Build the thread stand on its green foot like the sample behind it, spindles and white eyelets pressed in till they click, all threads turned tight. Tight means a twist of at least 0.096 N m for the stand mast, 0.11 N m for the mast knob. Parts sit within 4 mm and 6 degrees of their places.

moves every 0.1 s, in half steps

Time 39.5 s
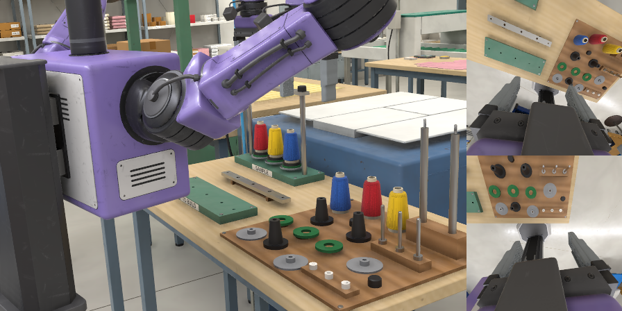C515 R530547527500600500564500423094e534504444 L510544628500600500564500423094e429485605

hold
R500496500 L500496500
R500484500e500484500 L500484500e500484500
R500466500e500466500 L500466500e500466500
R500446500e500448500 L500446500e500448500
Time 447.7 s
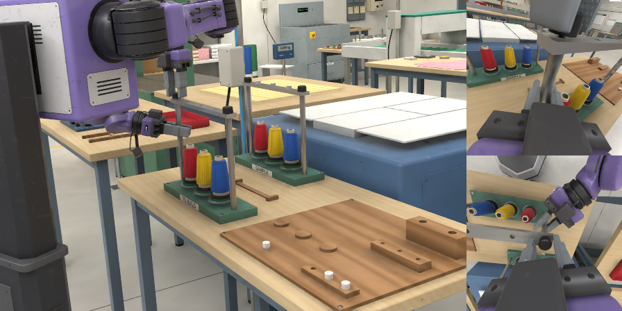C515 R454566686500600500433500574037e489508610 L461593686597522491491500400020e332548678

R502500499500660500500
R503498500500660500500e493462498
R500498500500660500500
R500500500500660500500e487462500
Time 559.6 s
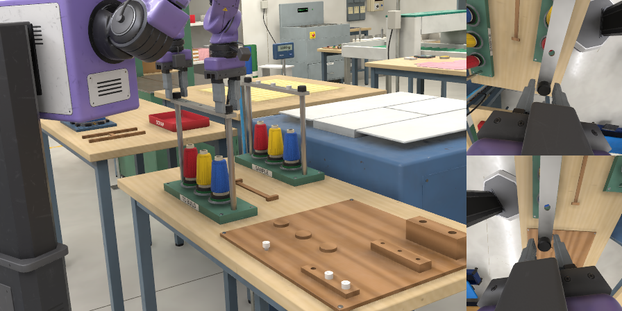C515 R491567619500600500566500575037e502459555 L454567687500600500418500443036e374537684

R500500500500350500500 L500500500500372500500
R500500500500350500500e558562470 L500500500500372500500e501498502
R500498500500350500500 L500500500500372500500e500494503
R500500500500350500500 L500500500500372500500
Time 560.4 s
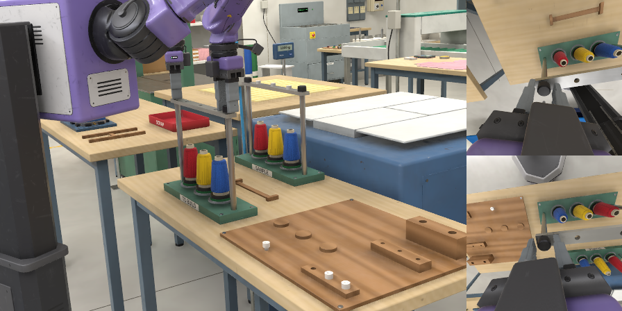C515 R492567619500600500445500583037e516474549 L454567687500600500515500401036e374537684

R500500500500490500463 L499500498500490500463
hold
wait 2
R498500501500508500500 L500500500500508500500
R498500501500544500500 L500500500500544500500
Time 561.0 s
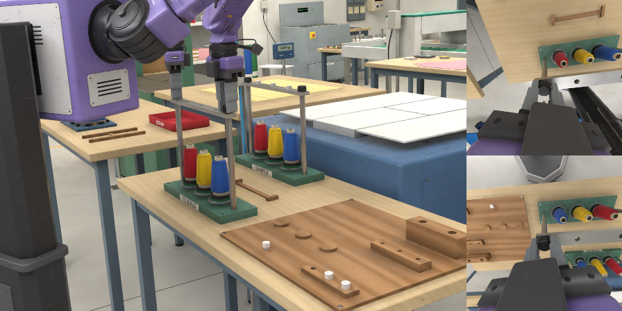C515 R492567619500600500443500582024e516474548 L454567687500600500517500402024e374538684

R498500501500586500500e480470511 L500500500500588500500
R498500501500624500500 L500500500500626500500
R498500501500642500500 L500500500500644500500
R498500501500652500500e454444522 L500500500500652500500
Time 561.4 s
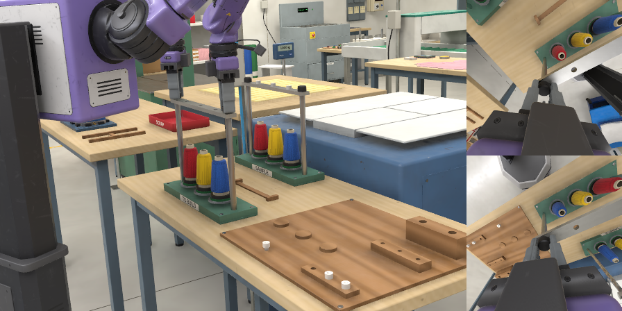C515 R492567619500600500488500599024e512469550 L454567686500600501468501405024e373534686

R498500501500654500500 L500500500498654501500
R498500501500656500500 L500500500498656501500
R498500501500656500500 L500500500500656500500
R498500501500656500500e431444536 L500500500500656500500
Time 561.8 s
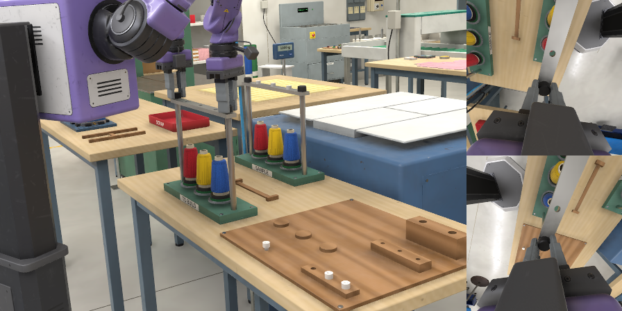C515 R492567619500600500561500579024e504461554 L454567686500600500410500456024e371528688

R498500501500656500500 L500500500500656500500
R498500501500656500500 L500500500498656501500
R498500501500656500500 L500500500500656500500e497470505
R498500501499656498500e420462542 L500500500500656500500
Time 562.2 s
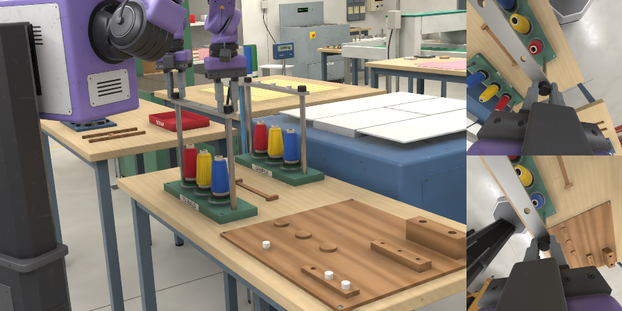C515 R491567619500600500599500512024e493453560 L454567686500600500406500533024e370523689

R498500501499656498500 L500500500500656500500
R498502501499656498500 L500500500500656500500
R500502500499656498500 L500500500500656500500
R501502502499656498500 L500500500500656500500
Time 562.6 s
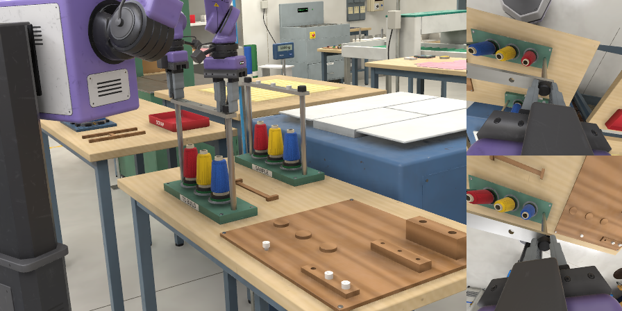C515 R491567619500600500579500438024e481448566 L454567686500600500457500590024e370518689

R501502502499654498500 L500500500500656500500
R500502500499654498500 L500500500500654500500
R500502500499654498500e428496541 L500500500500654500500e500474500
R500502500499654498500 L500500500500656500500
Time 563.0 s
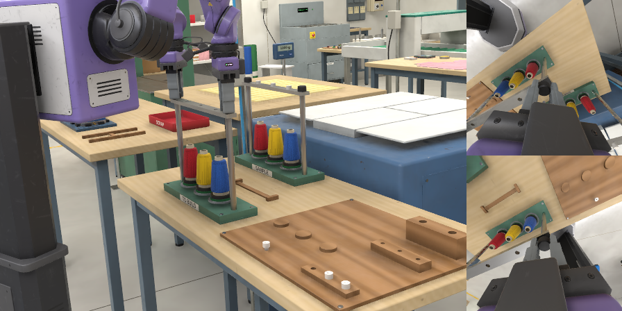C515 R491567619500600501512501401024e470447571 L453567686500600500534500594024e370513690

R500502500499654498500 L500500500500656500500
R500502500499654498500e435506537 L500500500500656500500
R500502500497654500500e452506529 L500500500500656500500
R502502499497654500500e470506520 L502500499500656500500
